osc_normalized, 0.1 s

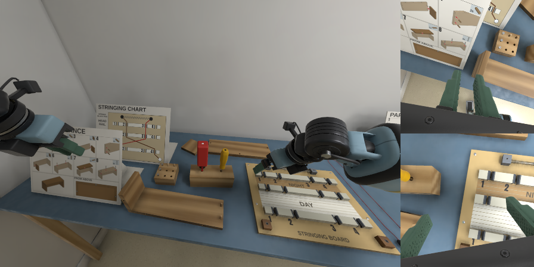R 448 -289 184, 42 5 -91, 14 -99 0, 110. L 445 291 316, 42 -6 -90, -14 -99 0, 20. Base. Camera 159 -7 546, 82 -8 -57, -10 -99 0

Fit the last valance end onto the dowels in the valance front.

[0.000, 0.000, 0.000, 0.000, 0.000, 0.000, -1.00, 0.000, 0.000, 0.000, 0.000, 0.000, 0.000, 0.64, 0.024, -0.046, -0.010]
